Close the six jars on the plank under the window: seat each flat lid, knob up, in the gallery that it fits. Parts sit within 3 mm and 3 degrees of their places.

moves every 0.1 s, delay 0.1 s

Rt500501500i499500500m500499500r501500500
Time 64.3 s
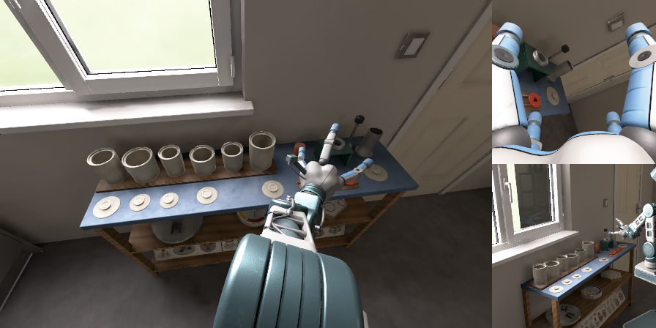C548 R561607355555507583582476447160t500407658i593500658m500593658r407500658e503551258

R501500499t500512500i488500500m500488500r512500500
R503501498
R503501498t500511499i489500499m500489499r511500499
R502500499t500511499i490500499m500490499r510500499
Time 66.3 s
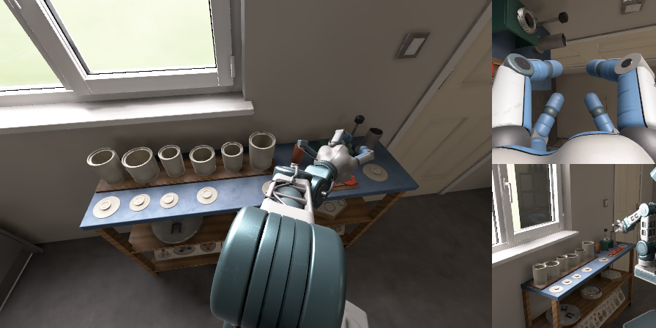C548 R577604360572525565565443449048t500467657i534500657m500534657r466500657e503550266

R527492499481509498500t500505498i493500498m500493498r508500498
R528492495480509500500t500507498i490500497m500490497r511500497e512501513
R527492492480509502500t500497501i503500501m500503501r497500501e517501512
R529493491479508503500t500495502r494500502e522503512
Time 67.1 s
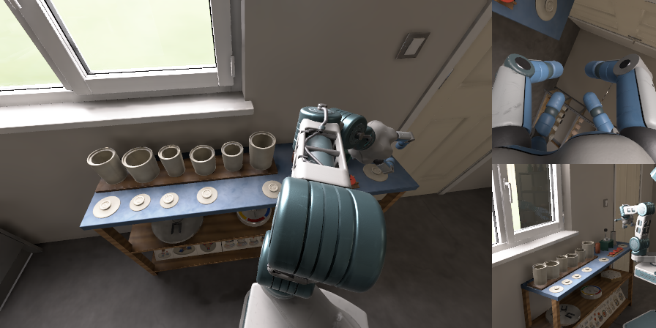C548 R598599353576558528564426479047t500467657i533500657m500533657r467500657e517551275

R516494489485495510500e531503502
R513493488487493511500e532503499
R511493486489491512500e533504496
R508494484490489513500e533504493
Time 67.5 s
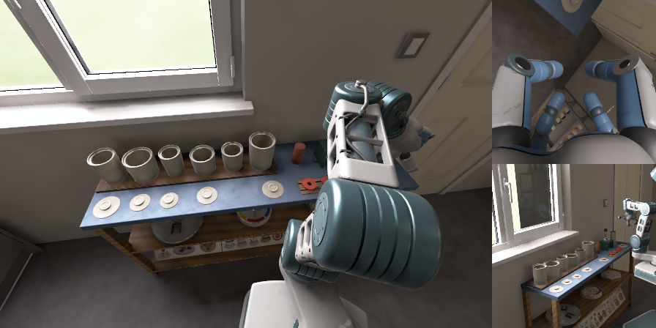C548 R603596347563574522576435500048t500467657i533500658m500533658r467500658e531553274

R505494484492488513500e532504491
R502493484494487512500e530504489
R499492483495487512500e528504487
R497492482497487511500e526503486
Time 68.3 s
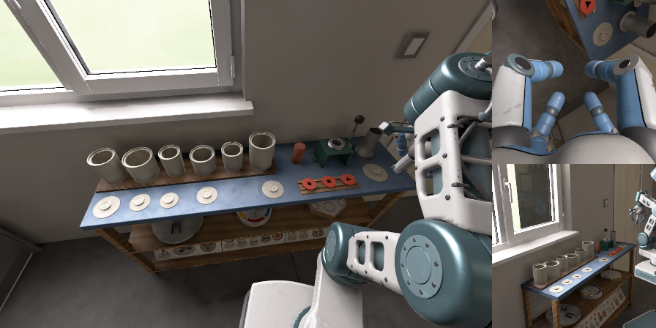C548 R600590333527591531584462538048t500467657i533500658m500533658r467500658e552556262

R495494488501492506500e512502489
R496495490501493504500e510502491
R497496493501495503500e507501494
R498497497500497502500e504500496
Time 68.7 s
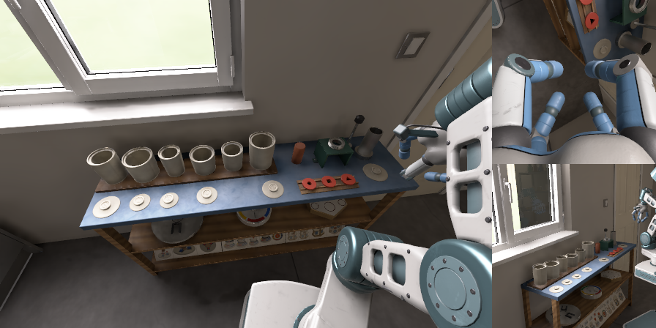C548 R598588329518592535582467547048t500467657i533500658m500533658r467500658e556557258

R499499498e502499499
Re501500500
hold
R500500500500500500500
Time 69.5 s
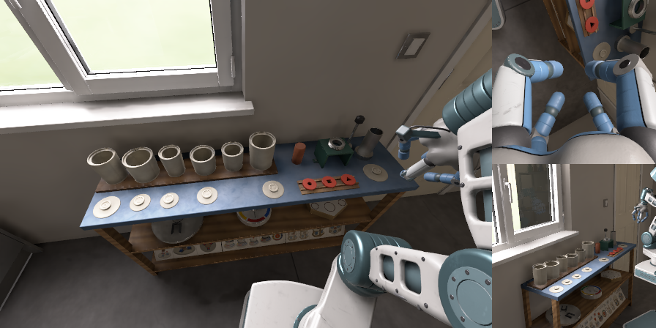C548 R599590331517592534582468548048t500467657i533500658m500533658r467500658e565557255

R512515516501500499500
R510518518502500499500
R512522522503500499500
R515527527
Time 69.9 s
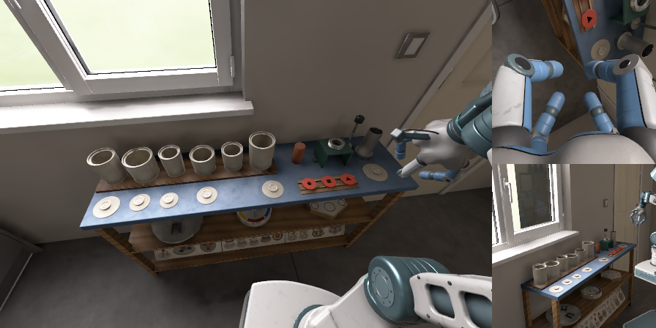C547 R605598339519592535581466547048t500467657i533500658m500533658r467500658e577553250

R518531532503499500500
R522533533503499500500
R524534533503499499500
R524535535503500499500
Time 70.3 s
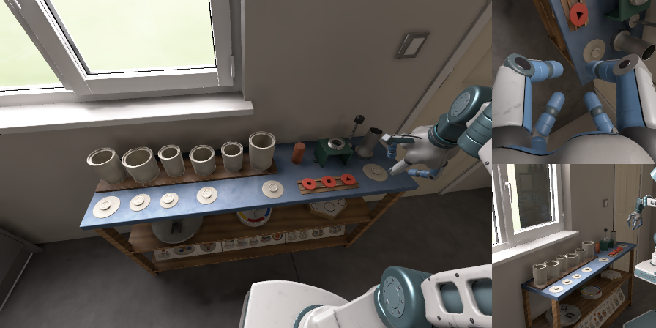C548 R614612353519591537581464547048t500467657i533500658m500533658r467500658e579550261

R524535535503500499500
R524534534503500498500
R523534534503500498500
R523535535
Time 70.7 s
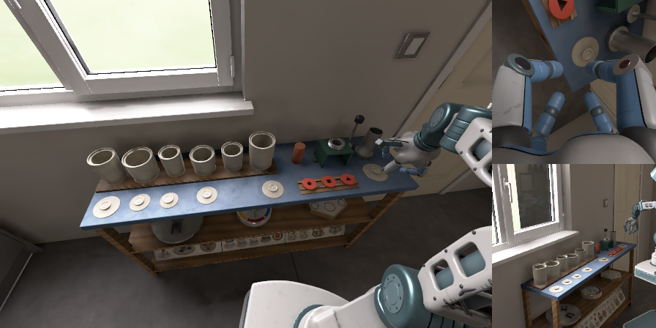C548 R624626367521590539580462546048t500467657i533500658m500533658r467500658e585551277

R524534535502500498500
R523533533502500498500
R522531531
R520529530502500499500
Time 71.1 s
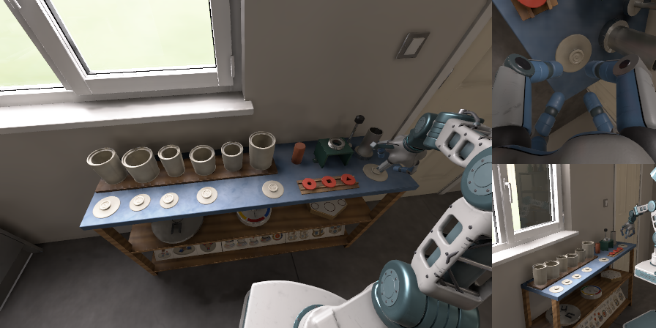C548 R634641382522589540580460545048t500467657i533500658m500533658r467500658e591557294

R518526526
R514521521
R510514514
R505506506
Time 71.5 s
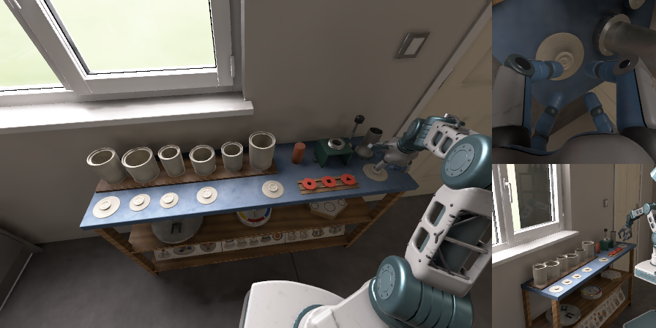C548 R640650390522589541580459545048t500467657i533500658m500533658r467500658e596563305

hold
hold
hold
R501503502497500502500
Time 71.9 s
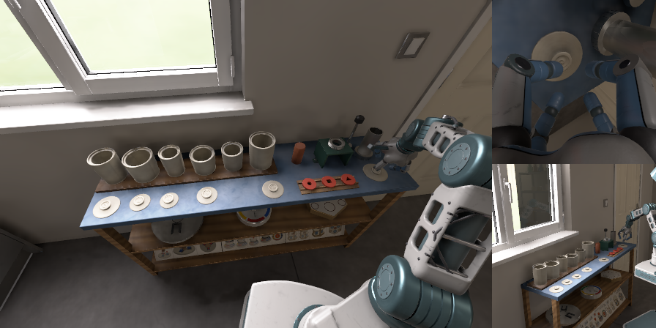C548 R640650391523588541579459545048t500467657i533500658m500533658r467500658e596563305

R501506503493500504500
R501509504489500505500
R501508504487500506500
R501509505486501507500
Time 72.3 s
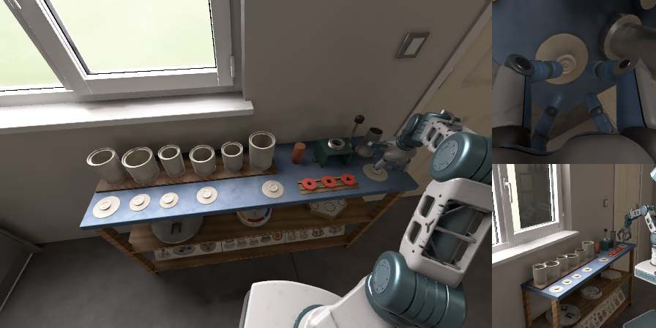C548 R641653392516595528582472550048t500467657i533500658m500533658r467500658e599568313

R502511505486501508500
R502513505486500508500
R502514504487500507500
R501515504489500506500
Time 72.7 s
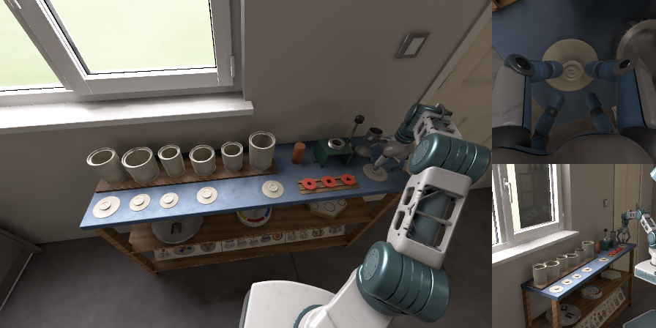C548 R641658393504600508584492553048t500467657i533500658m500533658r467500658e602581326

R500515503492500504500
R500515502495500502500
R500513501
R500510500
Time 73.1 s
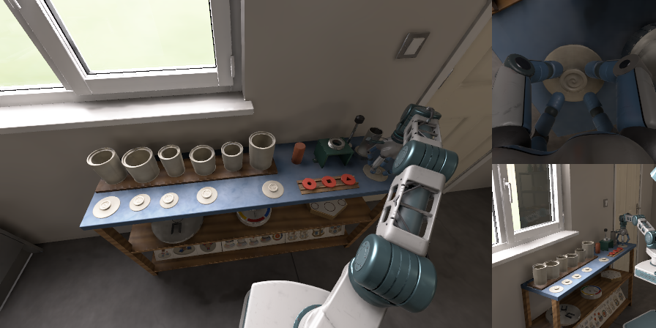C548 R641665394500600500585500553048t500467657i533500658m500533658r467500658e604591333

R500507499
R500504500
hold
hold
Rt500504500i495500500m500495500r505500500
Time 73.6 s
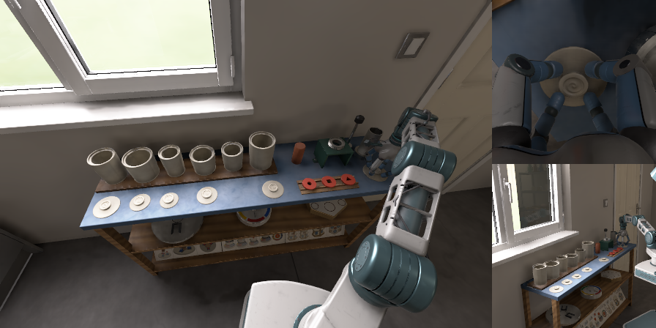C548 R641666394500600500585500553047t500467657i533500658m500533658r467500658e604591333

hold
Rt500504500i495500500m500495500r505500500
Rt500504500i495500500m500495500r500500499
Rt500505500i495500500m500499500r499500500
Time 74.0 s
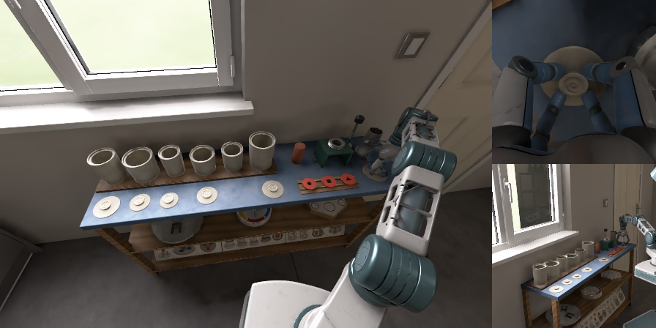C548 R641666394500600500585500553038t500472658i527500658m500529658r469500658e604591333

Rt500501500i497500499m500496499r504500499
Rt500504497i492500496m500490496r512500496
Rt500508496i487500494m500484494r517500494
R500497500t500510496i485500493m500484493r517500493
R500491500
R496483498501501500500
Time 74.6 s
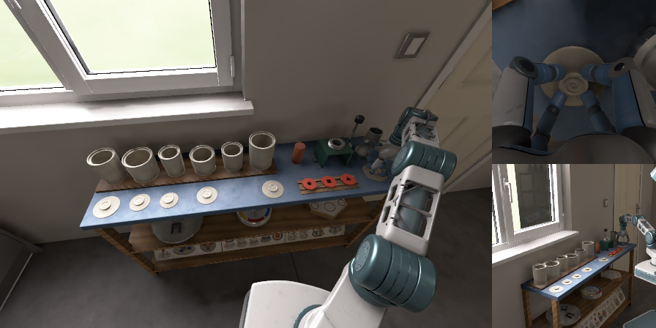C548 R641665394500600500585500553036t500473657i526500657m500528657r471500657e603591333

R488477494503501499500
R480471490506502498500e491459472
R473468486507502498500
R469467483508503499500
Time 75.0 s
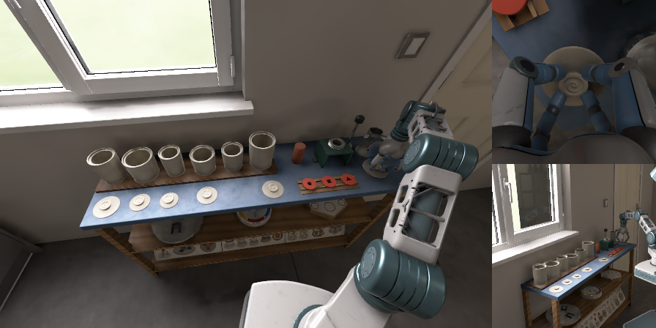C548 R633654390503600507586494551036t500473657i526500657m500528657r471500657e599575323

R465466482509503499500
R464465481510503499500
R463465480510503499500
R462466480509504499500
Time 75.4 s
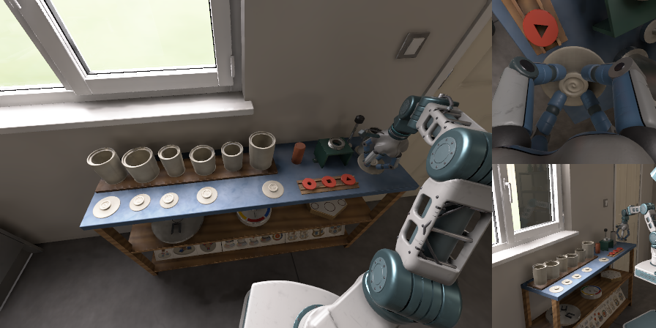C548 R618639383506597522588484545036t500473657i526500657m500528657r471500657e589559303

R462466481509504499500
R462466481509503500500
R462467481508503501500
R462468481507503501500
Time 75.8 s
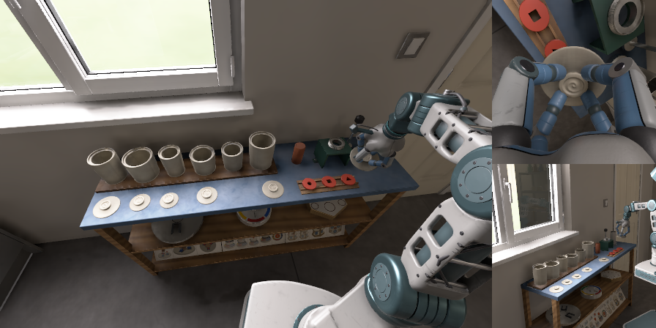C548 R602625375509593535590477537036t500473657i526500657m500528657r471500657e580551283

R462468482506503502500
R465469483504503502500
R468471485502502503500
R471475488500502503500
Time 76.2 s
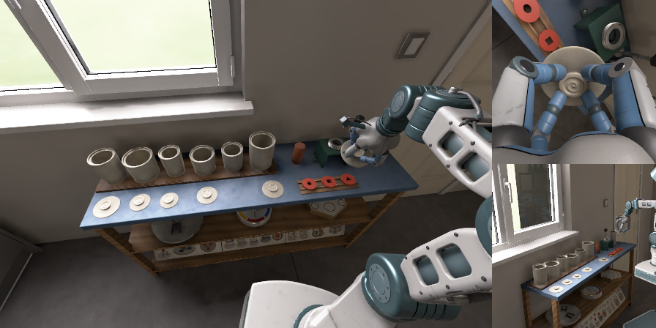C548 R586611368509590542592477532036t500473657i526500657m500528657r471500657e576550269

R476479490
R483486493499501502500
hold
R499498500
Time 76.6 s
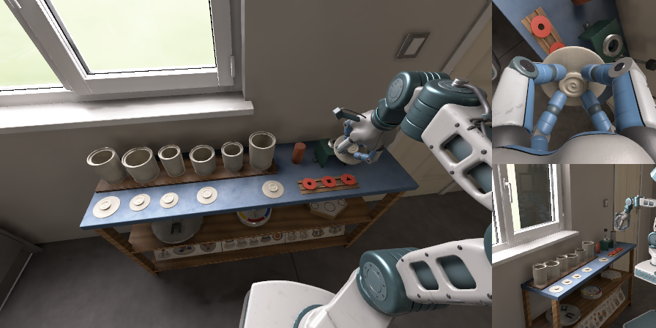C548 R579605365507591542593479530036t500473657i526500657m500528657r471500657e576551266

hold
Rm499485493
Rm499484493 B500500502
R500500500m499485493 B500500507
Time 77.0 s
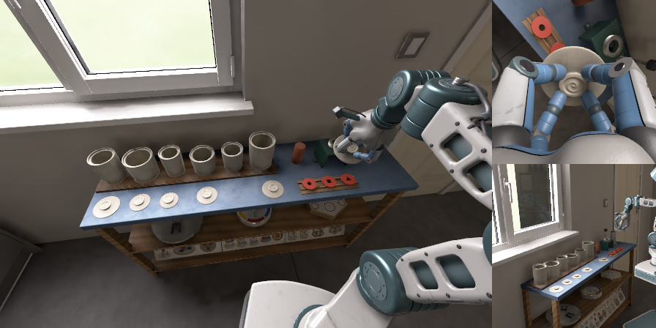C548 R579605365507591541593479530036t500473657i526500657m500528657r471500657e575551266

Rm499485494 B500500515
Rm499485494 B499500523
R499500500m499485494 B499500530
Ri486500494m499485493 B499500536
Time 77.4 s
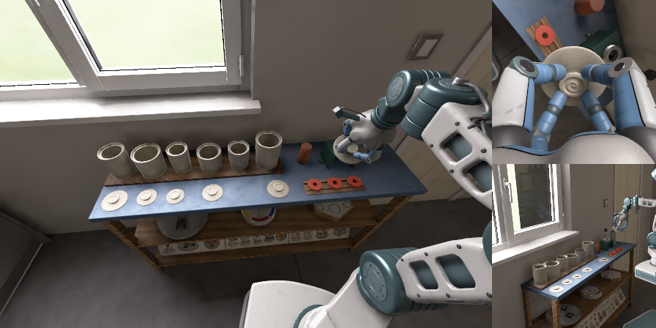C548 R579605365507591541593479530036t500473657i526500657m500528657r471500657e575551266

Rm498485493 B498500543
Rm498485493 B498500549
R499499500m498485494 B498500555
Rm498485494 B498500560
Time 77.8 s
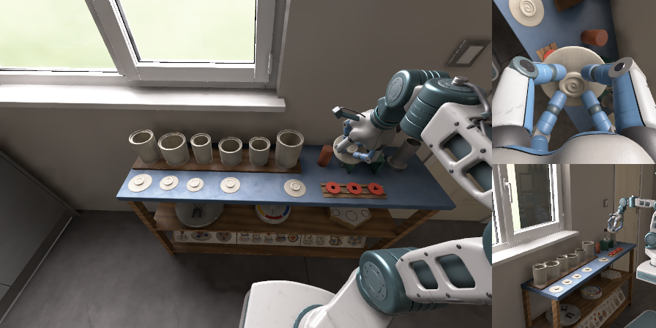C548 R579605365507591541593479530036t500473657i526500657m500528657r471500657e575551266

Rm498485494 B498500565
Rm498485494 B498500570
Rm498485494 B498500574
Rm498485494 B497500577
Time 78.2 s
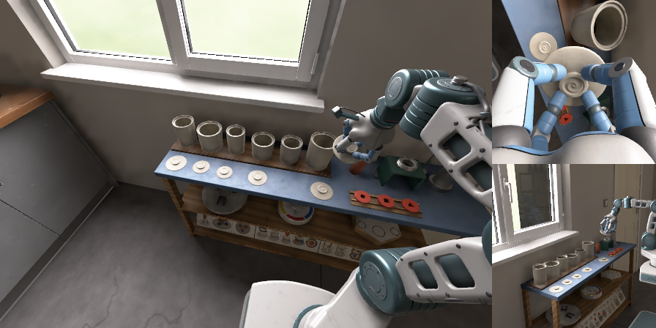C548 R579605365507591541593479530036t500473657i526500657m500528657r471500657e575551267

Rm498485494 B497500579
Rm498485494 B497500581
Rm498485494 B497500582
Rm498485494 B497500583
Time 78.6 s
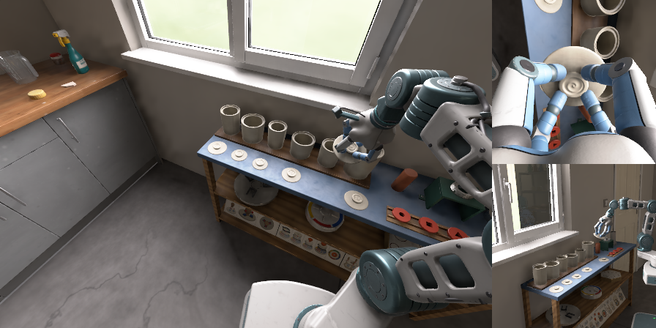C548 R579605365507591541593479530036t500473657i526500657m500528657r471500657e575551266

Rm498485494 B497500583
Rm498485494 B498500582
Rm498485494 B498500580
Rm498485494 B497500578
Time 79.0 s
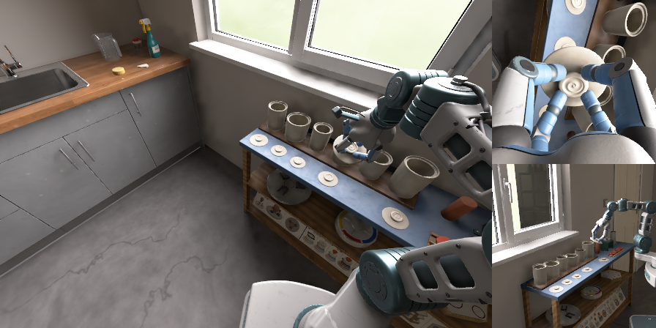C548 R579605365507591541593479530036t500473657i526500657m500528657r471500657e575551266

Rm498485494 B497500575
Rm498485494 B497500571
Rm498485494 B498500567
Rm498485494 B498500562
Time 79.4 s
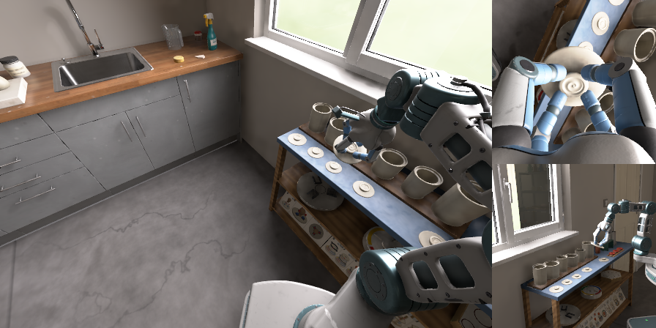C548 R579605365507591541593479530036t500473657i526500657m500528657r471500657e575551267

Rm498485494 B498500556
Rm498485494 B498500550
Rm498485494 B498500544
Rm498485494 B499500538
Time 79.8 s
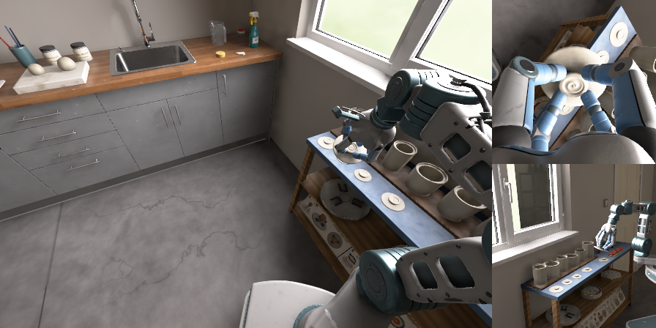C548 R579605365507591541593479530036t500473657i526500657m500528657r471500657e575551266

Rm498485493 B499500531
R501500500m498485493 B499500524
Rm498485493 B499500516
R501499499m498485494 B500500508
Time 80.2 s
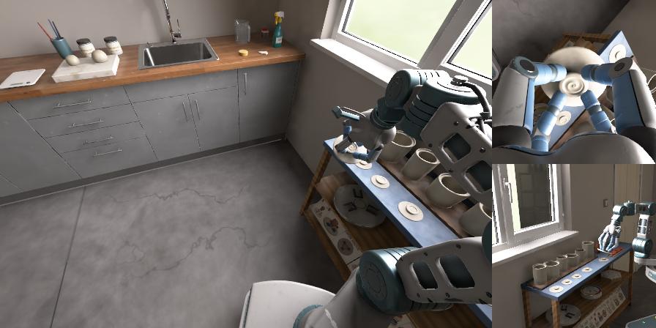C548 R579605365507591541593479530036t500473657i526500657m500528657r471500657e575551267

Rm497485494 B503500505
R501500500m497485494 B511500514
Rm497485493 B523501530
R499501502m497485493 B534501546
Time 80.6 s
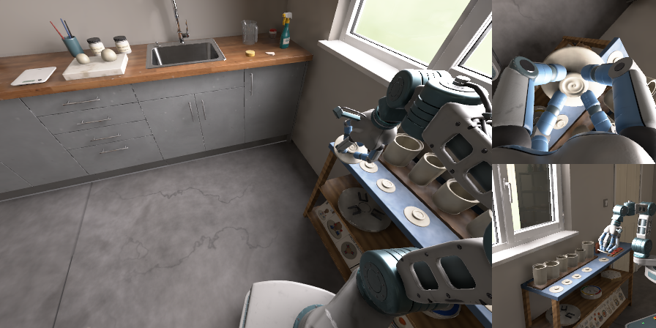C547 R579605365507591542593479530036t500473657i526500657m500528657r471500657e575551267

Rm497485493 B543502556
R499500501m497485493 B548503563
Rm497485494 B549503566
Rm497485494 B547503561
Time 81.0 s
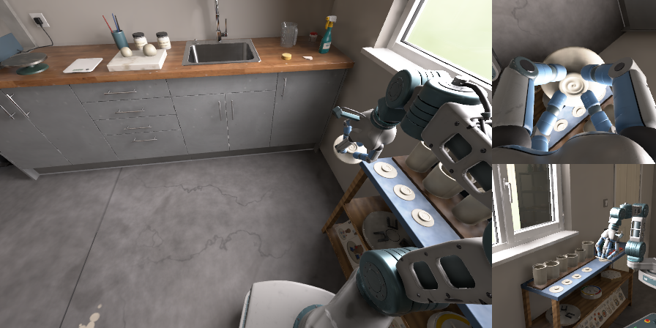C548 R579606365507591541593479530036t500473657i526500657m500528657r471500657e575551266

Rm497485494 B541502552
Rm497485493 B531501540
Rm497485493 B520501525
Rm497485493
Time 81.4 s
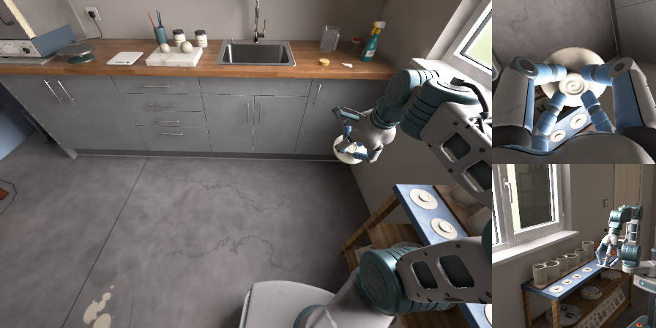C548 R579606365507591541593479530036t500473657i526500657m500528657r471500657e575551266

R501499498m497485494 B502500495
Rm497485494 B502500486
Rm497485494 B504500478
R501500501m497485494 B506500469
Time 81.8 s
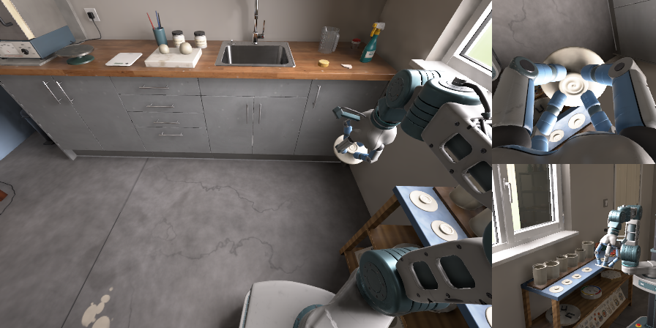C548 R579605365507591541593479530036t500473657i526500657m500528657r471500657e575551266

Rm497485494 B508500460
Rm497485494 B510500452
Rm497485494 B511500446
Rm497485494 B512500439
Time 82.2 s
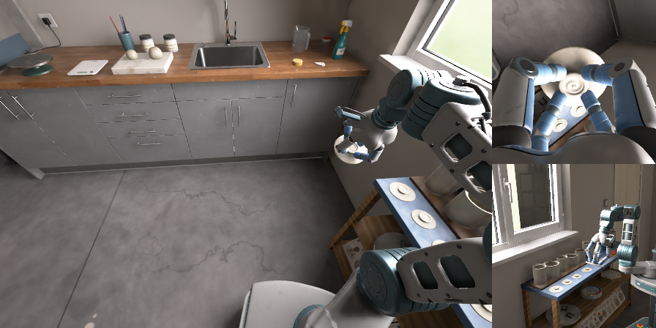C548 R579605365507591541593479530036t500473657i526500657m500528657r471500657e576551266

R501500499i487500494m497485494 B514499433
Rm497485494 B515499427
Rm497485494 B516499424
Rm497485494r517500493 B516499421
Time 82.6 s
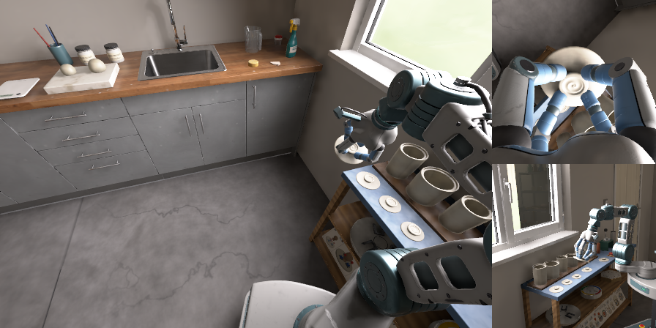C548 R580605365507591541593479530036t500473657i526500657m500528657r471500657e576551266

Rm497485494 B517499418
Rm497485494 B517499417
Rm497485494 B517499417
Rm497485494 B516499419
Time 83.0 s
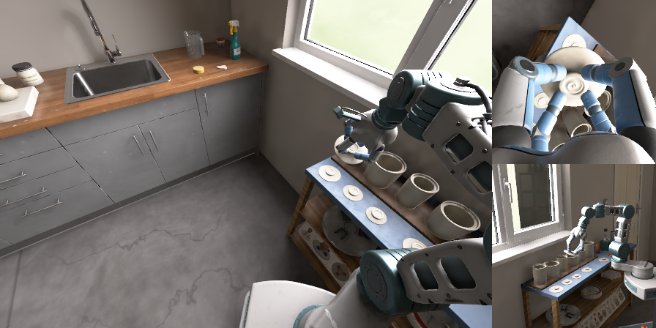C548 R580605365507591541593479530036t500473657i526500657m500528657r471500657e576551266

Rm497485494 B516499421
Rm497485494 B516499424
Rm497485494 B515499427
Rm497485494 B514499432
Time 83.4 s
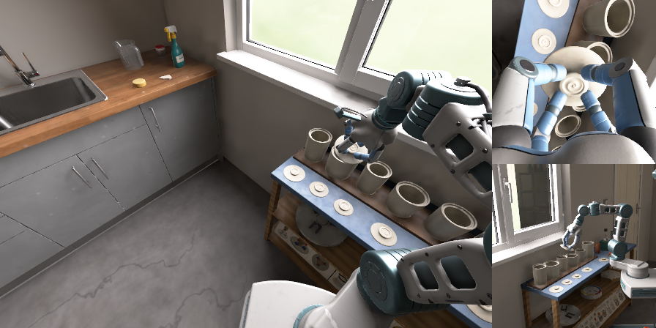C548 R580605365507591541593479530036t500473657i526500657m500528657r471500657e576551266

Rm497485494 B513499439
Rm497485494 B511499446
Rm497485494 B509499454
R499499500m497485494 B508499462
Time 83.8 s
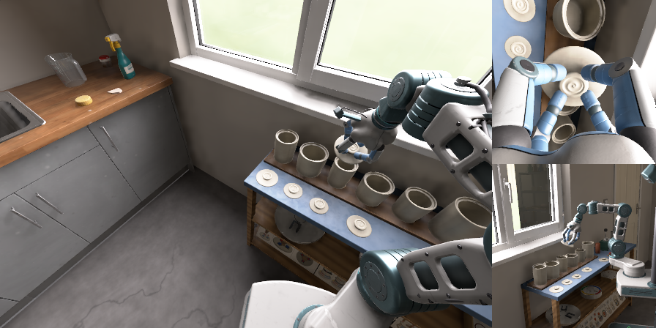C548 R580605365507591541593479530036t500473657i526500657m500528657r471500657e575551266

Rm497485494 B507499471
Rm497485494 B505500479
Rm497485494 B503500488
R499499499m497485494r516500493
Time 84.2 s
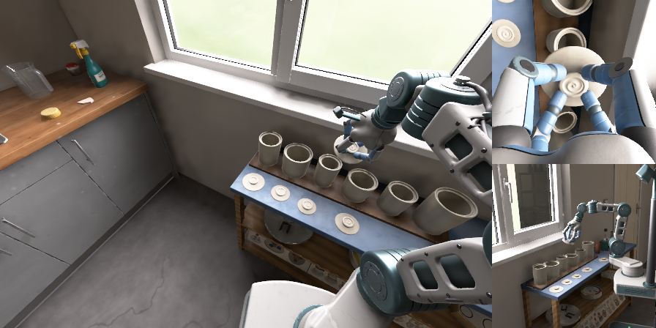C548 R579605365507591541593479530036t500473657i526500657m500528657r471500657e575551266

Rm497485494
R499500500i487500495m497485494
Rm497485494
Rm497485494
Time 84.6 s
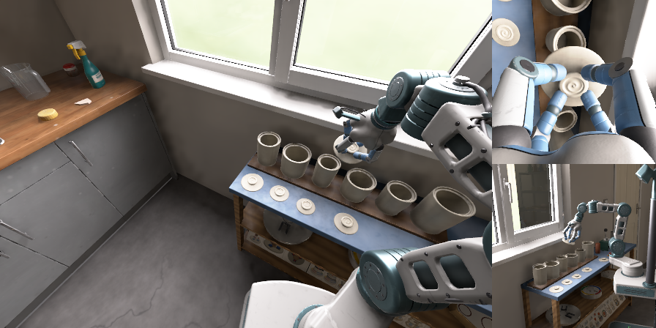C548 R579605365507591541593479530036t500473657i527500657m500528657r471500657e575551266

Rm497485494
Rm497485494
Rm497485494
Rm497485494
Rm497485494
Rm497485494
R495504505500500501500m497485494
R488510511500501502500m497485494
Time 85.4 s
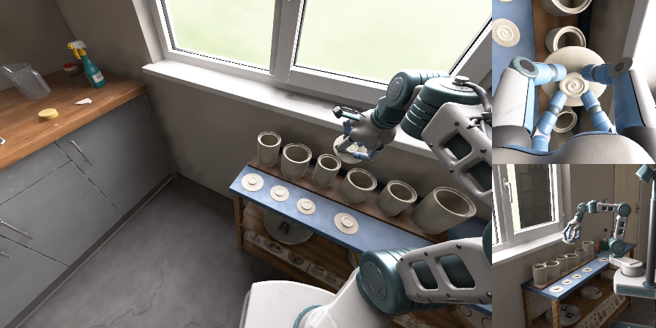C548 R579606365507591541593479530036t500473657i527500657m500528657r471500657e575551267

R482516518499501502500m497485494
R478520523498501503500m497485494
R474522528494502504500m497485494
R472524530489503504500m497485494
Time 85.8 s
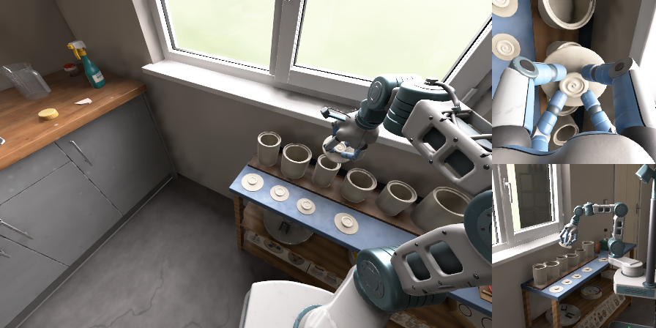C548 R571613374504592538594484529036t500473657i527500657m500528657r471500657e573550280

R471525532486502503500m497485494
R471525532485502502500m497485494
R473524530484502501500m497485494
R474523529484502501500m497485494
